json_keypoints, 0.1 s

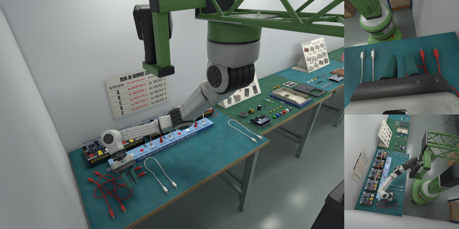R 540 311 86, -68 -5 -73, -6 100 -1, 26. Base. Camera -74 448 812, 73 -43 -53, -54 -84 -5
{"arm": {"points": [621.6, 317.1, 174.5, 541.6, 288.3, 86.8, 539.0, 334.3, 86.2]}, "base": [0.0, 0.0, 0.000]}

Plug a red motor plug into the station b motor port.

{"arm": {"points": [625.1, 326.3, 141.5, 536.6, 300.3, 61.4, 535.1, 346.3, 61.3]}}
